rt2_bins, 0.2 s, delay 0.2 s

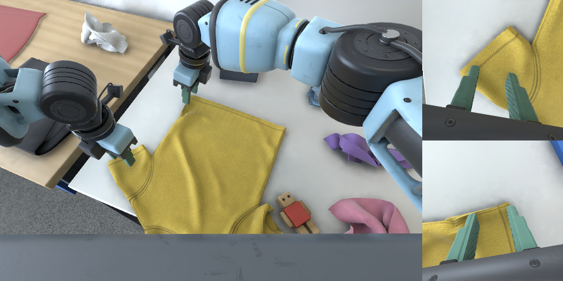R 619 59 817, 5 15 -99, 91 -41 -1, 37. L 418 207 818, 0 0 -100, -42 -91 0, 35. Base. Head 0 58. Camera 197 0 1251, 52 0 -85, 0 -100 0

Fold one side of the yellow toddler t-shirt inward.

0 128 129 124 128 128 128 169 128 128 123 128 128 128 175 128 128 128 128 128
